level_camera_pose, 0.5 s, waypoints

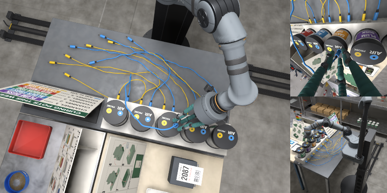R 165 825 62, -45 86 -23, 77 51 39, 30. Base. Camera 1058, 3 98 20, 100 -3 0
R541706265455586477577551539030 B500500500

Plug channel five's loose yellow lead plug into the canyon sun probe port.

R548694271455586477576551541025
